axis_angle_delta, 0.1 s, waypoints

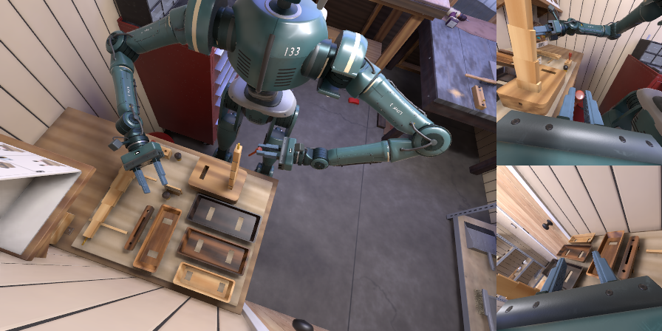R 519 -201 158, 68 69 -26, 60 -72 -34, 49. L 263 68 129, 8 -97 -21, -100 -8 0, 16. Base. Camera 682 63 828, -44 -2 -90, -30 95 12

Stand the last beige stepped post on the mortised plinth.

right position: 4.7 -7.5 -4.7; rotation: -0.59 0.60 -0.55 26.1
left position: 0.0 0.0 0.0; gripper: 0.0
base: 0.0 0.0 0.0
